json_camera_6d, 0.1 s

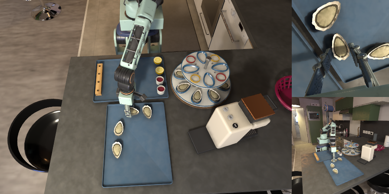R -82 64 1069, 1 54 84, -16 83 -53, 49. Base. Camera 973, -1 -54 -84
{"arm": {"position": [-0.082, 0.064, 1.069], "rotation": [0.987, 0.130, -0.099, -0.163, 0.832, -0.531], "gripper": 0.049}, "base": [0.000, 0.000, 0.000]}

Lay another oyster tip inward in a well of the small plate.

{"arm": {"position": [-0.082, 0.064, 1.069], "rotation": [0.987, 0.130, -0.098, -0.162, 0.832, -0.531], "gripper": 0.041}, "base": [0.000, 0.000, 0.000]}
